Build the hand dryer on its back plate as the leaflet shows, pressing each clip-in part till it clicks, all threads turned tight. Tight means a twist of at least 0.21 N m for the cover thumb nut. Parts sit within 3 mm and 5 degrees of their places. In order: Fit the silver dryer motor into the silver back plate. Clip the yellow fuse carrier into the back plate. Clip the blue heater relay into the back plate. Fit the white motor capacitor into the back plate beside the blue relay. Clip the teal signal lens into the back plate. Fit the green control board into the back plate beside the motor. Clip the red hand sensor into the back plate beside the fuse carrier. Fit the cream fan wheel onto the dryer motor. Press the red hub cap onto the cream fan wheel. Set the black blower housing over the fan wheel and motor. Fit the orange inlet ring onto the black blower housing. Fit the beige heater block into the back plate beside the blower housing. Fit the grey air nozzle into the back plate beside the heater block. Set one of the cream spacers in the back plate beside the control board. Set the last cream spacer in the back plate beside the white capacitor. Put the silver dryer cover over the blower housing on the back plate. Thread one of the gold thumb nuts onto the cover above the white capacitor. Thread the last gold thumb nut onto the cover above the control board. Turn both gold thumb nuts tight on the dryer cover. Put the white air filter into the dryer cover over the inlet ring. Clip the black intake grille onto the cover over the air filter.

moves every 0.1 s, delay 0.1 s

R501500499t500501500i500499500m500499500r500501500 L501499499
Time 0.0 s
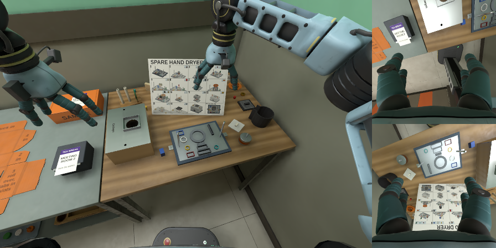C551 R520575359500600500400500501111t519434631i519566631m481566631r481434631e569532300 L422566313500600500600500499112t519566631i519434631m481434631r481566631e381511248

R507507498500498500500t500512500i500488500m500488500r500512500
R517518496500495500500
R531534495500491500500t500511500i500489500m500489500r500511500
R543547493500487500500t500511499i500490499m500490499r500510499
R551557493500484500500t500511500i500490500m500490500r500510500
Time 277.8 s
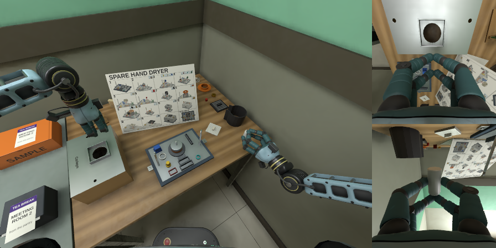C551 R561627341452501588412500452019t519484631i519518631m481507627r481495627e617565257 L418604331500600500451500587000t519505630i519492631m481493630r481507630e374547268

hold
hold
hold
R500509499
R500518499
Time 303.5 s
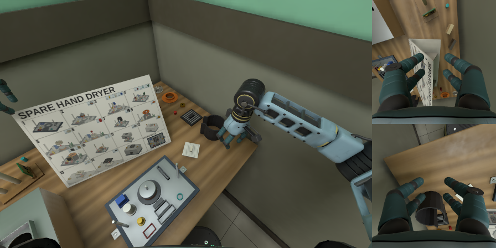C551 R538619330500600500413500451037t519473631i519527631m481527631r481473631e598576283 L362571325501600500451501587037t519527631i519473631m481473631r481527631e370545255

L459551494
L465563495
L467570496
L468573496
L468574495
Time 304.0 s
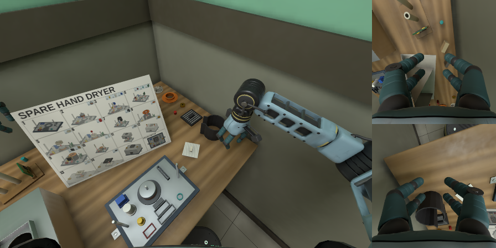C551 R538619330500600500413500451037t519473631i519527631m481527631r481473631e598576283 L347595324501600499451501587037t519527631i519473631m481473631r481527631e369549251

L469574495
L470572495
L472567496501499501500e504510518
L476555496e505509521
L482541497
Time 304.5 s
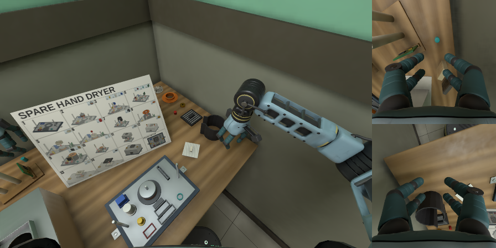C551 R538619330500600500413500451037t519473631i519527631m481527631r481473631e598576283 L335623322501600499450501587037t519527631i519473631m481473631r481527631e370553256

L489524498
hold
hold
hold
hold
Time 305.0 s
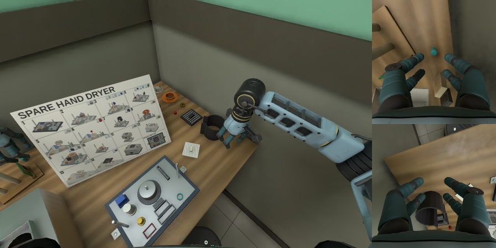C551 R538618330500600500413500451037t519473631i519527631m481527631r481473631e598576283 L332629322500600500450500587037t519527631i519473631m481473631r481527631e371554259

hold
hold
L502499500
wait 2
L503507499
L503514499501501500500
L503519499
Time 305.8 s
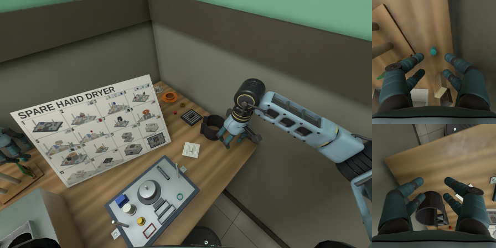C551 R538618330500600500413500451037t519473631i519527631m481527631r481473631e598576283 L333631322500600500450500587037t519527631i519473631m481473631r481527631e371555259

L502518499
L501512498
L501506498
hold
hold
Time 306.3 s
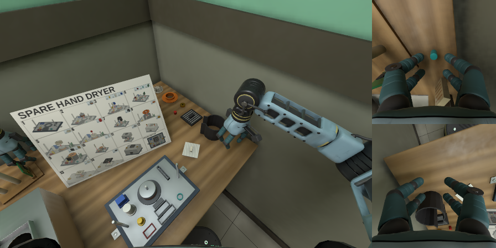C551 R538618330500600500413500451037t519473631i519527631m481527631r481473631e598576283 L333636322500600500451500587037t519527631i519473631m481473631r481527631e372556260

hold
L500499499t500495500i500506500m500506500r500495500
L499499498
Lt500494500i500506500m500506500r500495500
Lt500494500i500506500m500506500r500495500
Lt500494500i500506500m500506500r500495500
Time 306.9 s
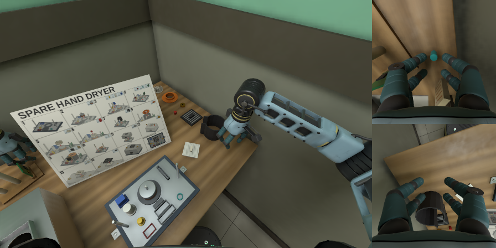C551 R538618330500600500413500451037t519473631i519527631m481527631r481473631e598576283 L332636322500600500451500587024t519520631i519480631m481480631r481521631e372556260

Lt500494500i500506500m500506500r500495500
Lt500494500i500506500m500506500r500495500
Lt500494500i500506500m500506500r500495500
Lt500495500m500505500r500495500
Lt500500499i500501499r500495500
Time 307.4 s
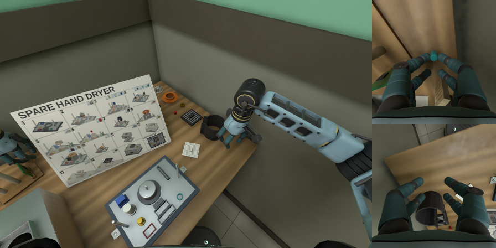C551 R538618330500600500413500451037t519473631i519527631m481527631r481473631e598576283 L332636322500600500451500587011t519513632i519486632m481488631r481514631e372556260

Lt500510499i500491499m500490500r500507500
Lt500511499i500490498
Li500492499
Lt500502500i500497500
Lt500499500r500502500
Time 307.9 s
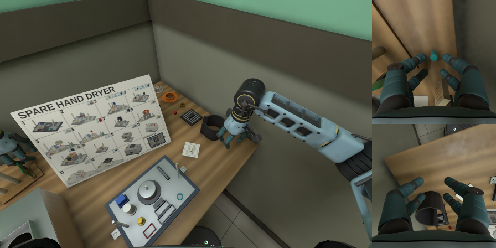C551 R538618330500600500413500451037t519473631i519527631m481527631r481473631e598576283 L332636322500600500451500587029t519523631i519477631m481479632r481521631e372556260

Li500501500
L501494499i500501500
L501485499
L501477499
L501473499
L501477499
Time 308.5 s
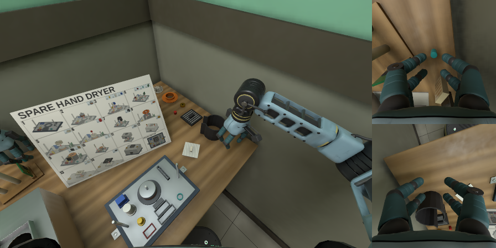C551 R538618330500600500413500451037t519473631i519527631m481527631r481473631e598576283 L332631322500600500451500587028t519522631i519478631m481478632r481521631e371555258

L501485499
hold
hold
hold
L502501500499500500500t500505500i500495500m500495499r500505500
L503504500
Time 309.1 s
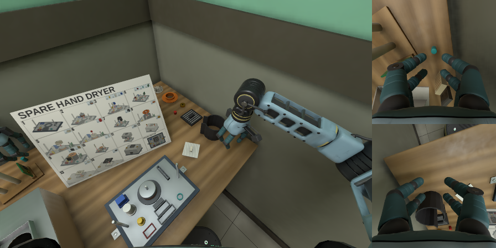C551 R538618330500600500413500451037t519473631i519527631m481527631r481473631e598576283 L332627322500600500451500587028t519522631i519478631m481478632r481522631e371554257

Lm500496500
L502502499500499500500m500498500
hold
L501499499
hold
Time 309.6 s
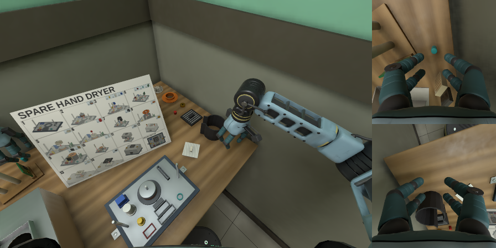C551 R538618330500600500413500451037t519473631i519527631m481527631r481473631e598576283 L333629322500600500450500587037t519527631i519473631m481474631r481526631e371554258

hold
L501508499
L501516499
L501521499
L501519499
L500513499
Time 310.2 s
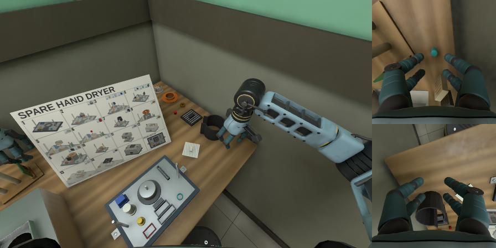C551 R538618330500600500413500451037t519473631i519527631m481527631r481473631e598576283 L333634322500600500450501587037t519527631i519473631m481474631r481526631e372556260

L501506499
hold
hold
hold
L500499499t500495500i500505500m500505500r500495500
L500499498
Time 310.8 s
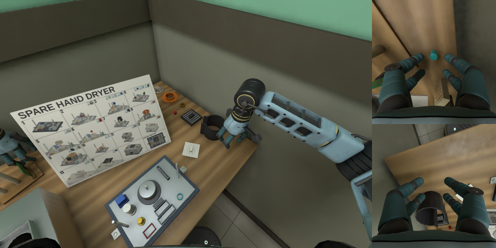C551 R538618330500600500413500451037t519473631i519527631m481527631r481473631e598576283 L333636322500600500450500587037t519527631i519473631m481474631r481526631e372557261

L500499498t500495500i500505500m500505500r500495500
Lt500495500i500505500m500505500r500495500
Lt500495500i500505500m500505500r500495500
Lt500495500i500505500m500505500r500495500
Lt500495500i500505500m500505500r500495500
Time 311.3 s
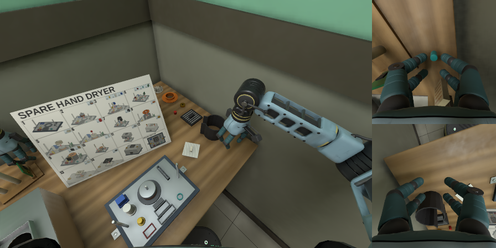C551 R538618330500600500413500451037t519473631i519527631m481527631r481473631e598576283 L332636322500600500450500587021t519518631i519481631m481481631r481519631e372557261

Lt500495500i500505500m500505500r500495500
Lt500495500i500505500m500505500r500495500
Lt500495500i500505500m500505500r500495500
Lt500499499i500502499m500501499r500498499
Lt500500499i500501500m500499500r500501500
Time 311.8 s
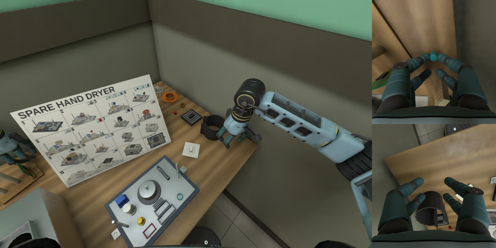C551 R538618330500600500413500451037t519473631i519527631m481527631r481473631e598576283 L332636322500600500450500587011t519513631i519486632m481488631r481512631e372557261

Lt500501500i500500499
Lt500503500i500498499m500496500r500504500
Lt500505500i500495499m500494500r500506500
Lt500507500i500493500m500492500r500508500
hold
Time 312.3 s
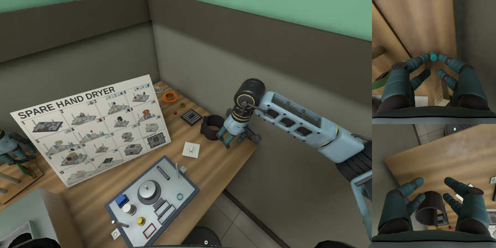C551 R538618330500600500413500451037t519473631i519527631m481527631r481473631e598576283 L332636322500600500450500587018t519517631i519483631m481484631r481516631e372557261

hold
hold
L501494499
L501485499
L501477499
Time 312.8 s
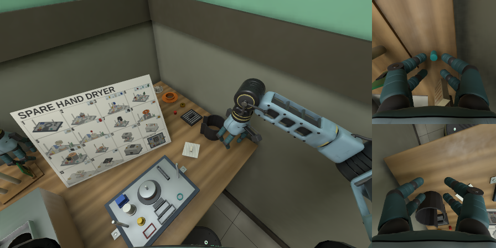C551 R538619330500600500413500451037t519473631i519527631m481527631r481473631e598576283 L332635322500600500450500587027t519521631i519478631m481479631r481521631e372556260

L501473499
L501477499
L501485499
hold
hold
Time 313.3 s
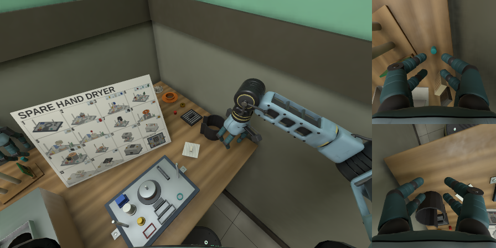C551 R538619330500600500413500451037t519473631i519527631m481527631r481473631e598576283 L332628322500600500450500587027t519521631i519478631m481479631r481521631e371554258

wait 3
L503501499501501500500t500505500i500495500m500495500r500505500
L504503499
L504503499
Lt500502500
Lr500501500
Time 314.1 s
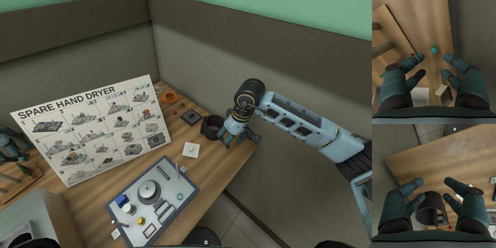C551 R538618330500600500413500451037t519473631i519527631m481527631r481473631e598576283 L333629322500600500451500587036t519526631i519474631m481474631r481526631e371554257

hold
hold
L501508499
L500517500500499501500
L500522500
L500520500
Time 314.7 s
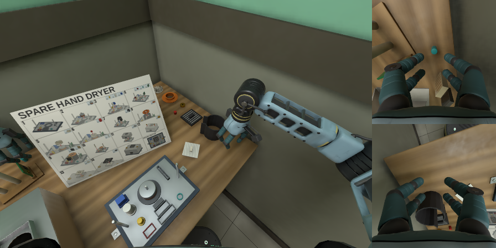C551 R538618330500600500413500451037t519473631i519527631m481527631r481473631e598576283 L333632322500600500451500587037t519527631i519473631m481474631r481526631e371556259

L501513499
hold
hold
hold
hold
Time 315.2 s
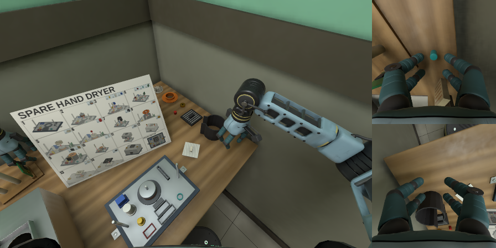C551 R538618330500600500413500451037t519473631i519527631m481527631r481473631e598576283 L333636322500600500450499587037t519527631i519473631m481474631r481526631e372557260

Lt500495500i500505500m500505500r500495500
L500499499
Lt500495500i500505500r500495500
Lt500495500i500505500m500505500r500495500
Lt500495500i500505500m500505500r500495500
Lt500495500i500505500r500495500
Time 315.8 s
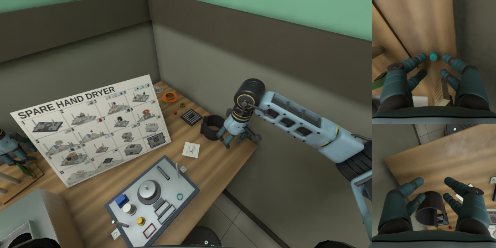C551 R538618330500600500413500451037t519473631i519527631m481527631r481473631e598576283 L333636322500600500450499587024t519520631i519480631m481480631r481520631e372557260

Lt500495500i500505500m500505500r500495500
Lt500495500i500505500m500504500r500495500
Lt500495500i500505500m500504500r500495500
Lt500496500i500505500m500504500r500495500
Lt500509500i500492500m500493500r500508500
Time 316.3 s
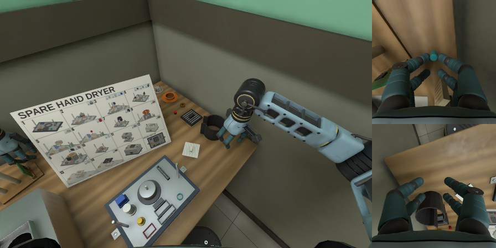C551 R538618330500600500413500451037t519473631i519527631m481527631r481473631e598576283 L333636322500600500450499587011t519513631i519486631m481486631r481513631e372557260

Lt500512499i500491499
Lt500511499i500490499
Lt500503500i500496500
Lt500499500i500500501
Li500502500
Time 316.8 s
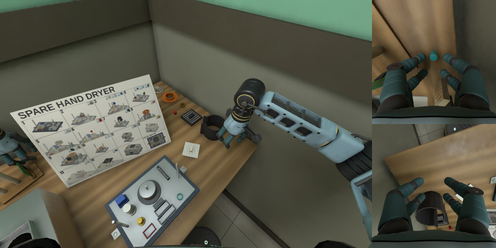C551 R538618330500600500413500451037t519473631i519527631m481527631r481473631e598576283 L333637322500600500450499587029t519523631i519477631m481478631r481521631e372557260

L501493498
L501485498499500500500t500499500
L501477499
L501473499
L501477499
hold
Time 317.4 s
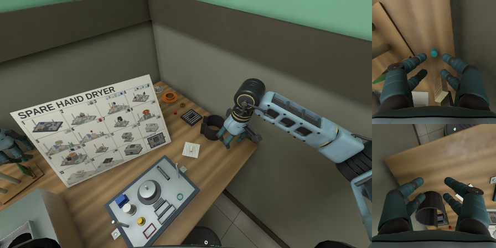C551 R538619330500600500413500451037t519473631i519527631m481527631r481473631e598576283 L333630322500600500450500587027t519522631i519479631m481478631r481522631e371555258

hold
hold
hold
L501501499t500505500i500495500m500495500r500505500
L501502499501500499500
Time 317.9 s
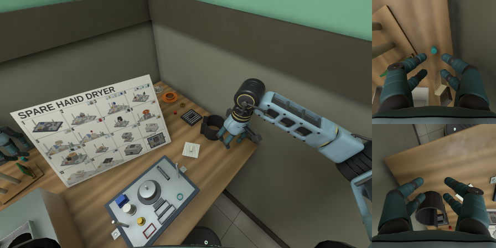C551 R538618330500600500413500451037t519473631i519527631m481527631r481473631e598576283 L333628322500600499450500587028t519522631i519478631m481477631r481522631e371554258

hold
L501501499
hold
hold
hold
L502508499
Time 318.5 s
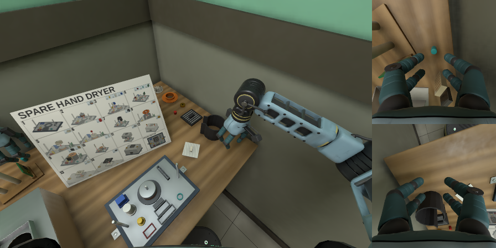C551 R538618330500600500413500451037t519473631i519527631m481527631r481473631e598576283 L333629322501600500450500587037t519526631i519474631m481473631r481526631e371555258

L502516499
L502521499500500501500
L502519499
L501513499
hold
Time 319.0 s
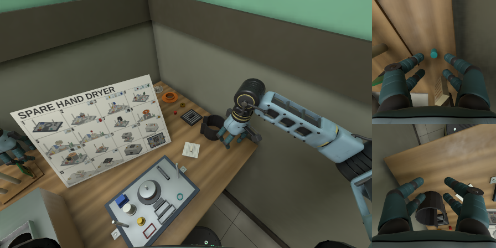C551 R538619330500600500413500451037t519473631i519527631m481527631r481473631e598576283 L333636322500600500450500587037t519526631i519474631m481473631r481526631e372557260

hold
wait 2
L501499499t500495500i500505500m500505500r500495500
L500499499
Lt500495500i500505500m500505500r500495500
Lt500495500i500505500m500505500r500495500
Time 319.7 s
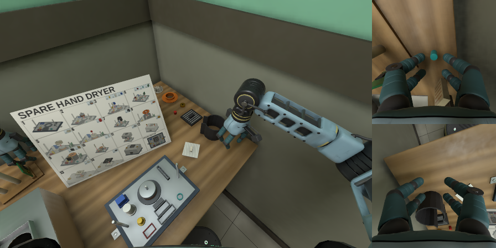C551 R538618330500600500413500451037t519473631i519527631m481527631r481473631e598576283 L333636322500600500450500587029t519522631i519477631m481477631r481523631e372557260

Lt500495500i500505500m500505500r500495500
Lt500495500i500505500m500505500r500495500
Lt500495500i500505500m500505500r500495500
Lt500495500i500505500m500505500r500495500
Lt500495500i500505500m500505500r500495500
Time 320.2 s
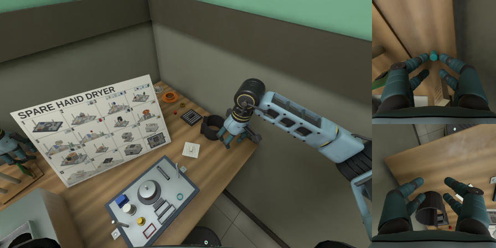C551 R538618330500600500413500451037t519473631i519527631m481527631r481473631e598576283 L332636322500600500450500587015t519515631i519484631m481484631r481516631e372557260

Lt500496500i500505500m500505500r500495500
Lt500509500i500492500m500493500r500508500
Lt500512499i500490499m500491500r500509500
Lt500511499i500490499
Lt500503500i500496500
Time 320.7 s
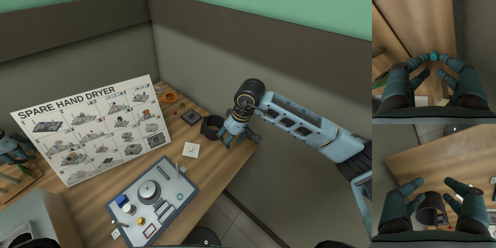C551 R538619330500600500413500451037t519473631i519527631m481527631r481473631e598576283 L332636322500600500450500587026t519522631i519479631m481481631r481519631e372557260

Lt500499500i500501500
Li500502500
L501494498
L501485498t500499500
L501477499
L501473499
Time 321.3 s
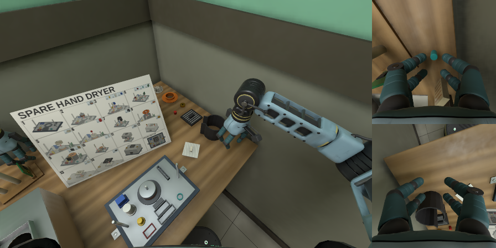C551 R538619330500600500413500451037t519473631i519527631m481527631r481473631e598576283 L333634322500600500450500587028t519522631i519478631m481478631r481521631e371556259

L501477499
L501485499
hold
hold
hold
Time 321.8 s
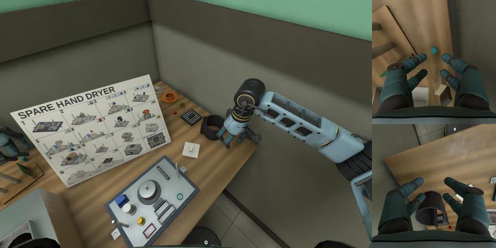C551 R538619330500600500413500451037t519473631i519527631m481527631r481473631e598576283 L332628322500600500450500587027t519522631i519478631m481478631r481521631e371554258

L501501499500501500500t500505500i500495500m500495500r500505500
L502503499
hold
L501502499
hold
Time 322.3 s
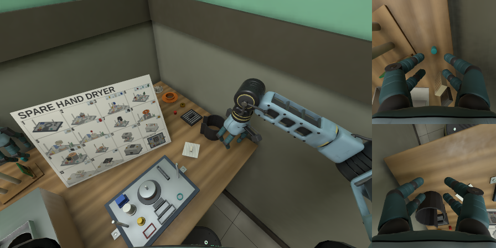C551 R538618330500600500413500451037t519473631i519527631m481527631r481473631e598576283 L333629322500600500451500587037t519526631i519474631m481474631r481526631e371555258

hold
hold
L501507499
L501516499500499500500
L501521499e503504513
L501520499
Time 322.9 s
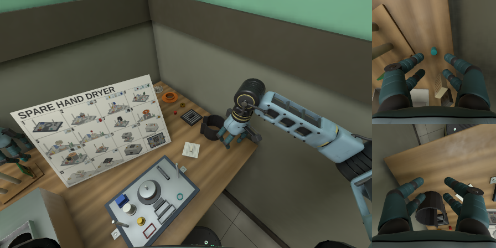C551 R538618330500600500413500451037t519473631i519527631m481527631r481473631e598576283 L332632322500600500451500587037t519527631i519473631m481473631r481526631e371556260

L501512499
L501506498500500500500
L501501498
hold
hold
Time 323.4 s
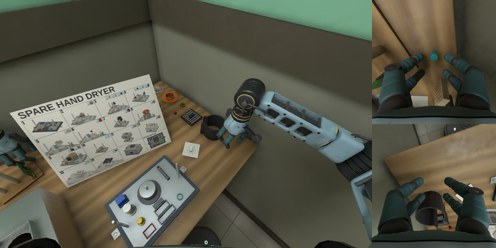C551 R538618330500600500413500451037t519473631i519527631m481527631r481473631e598576283 L332636322500600500450500587037t519527631i519473631m481473631r481526631e372556261

hold
Lt500496500i500505500m500505500r500495500
hold
Lt500496500i500505500m500505500r500495500
Lt500496500i500505500m500505500r500495500
Lt500496500i500505500m500505500r500495500
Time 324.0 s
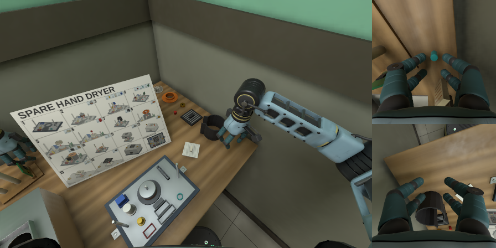C551 R538618330500600500413500451037t519473631i519527631m481527631r481473631e598576283 L332636322500600500450501587027t519522631i519479631m481479631r481521631e372556261

Lt500496500i500505500m500505500r500495500
Lt500496500i500505500m500505500r500495500
Lt500496500i500505500m500505500r500495500
Lt500496500i500505500m500505500r500495500
Lt500496500i500505500m500505500r500495500
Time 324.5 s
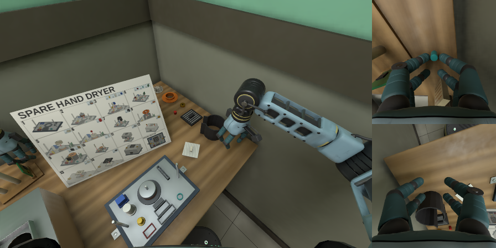C551 R538618330500600500413500451037t519473631i519527631m481527631r481473631e598576283 L332636322500600500450501587014t519516631i519486631m481486631r481514631e372556261

Lt500496500i500504500m500504500
Lt500499500i500503499m500502499r500497499
Lt500494498i500510496m500509496r500491496
Lt500490495i500517491m500515492r500485492
Lt500488494i500519491m500516492r500484492
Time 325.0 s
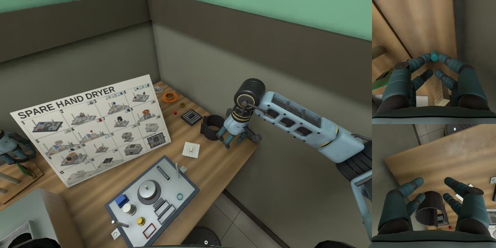C551 R538618330500600500413500451037t519473631i519527631m481527631r481473631e598576283 L332636322500600500450501587009t519513631i519488631m481494629r481506629e372556261

Lt500487494i500519491m500514493r500486493
Lt500488495m500513494
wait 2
L502486499
L503473498
L507457492
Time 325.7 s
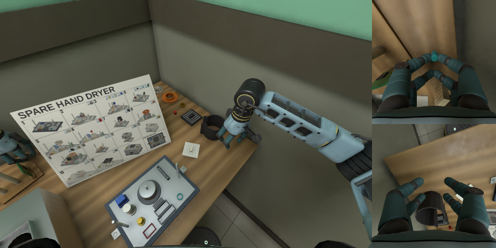C551 R538618330500600500413500451037t519473631i519527631m481527631r481473631e598576283 L333635322500600499450501587008t519513630i519489630m481494629r481505629e371555260

L512447486500501500500
L519444478
L526445473500502500500
L533450469500503501500
L540454468
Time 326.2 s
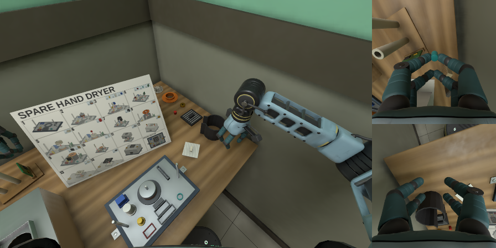C551 R538618330500600500413500451037t519473631i519527631m481527631r481473631e598576283 L338615316500600500451500587008t519513630i519489630m481494629r481505629e368551243

L546459468499504500500
L550463470499504500500
L555468473498505500500
L558472475498505500500
L561477479498505500500
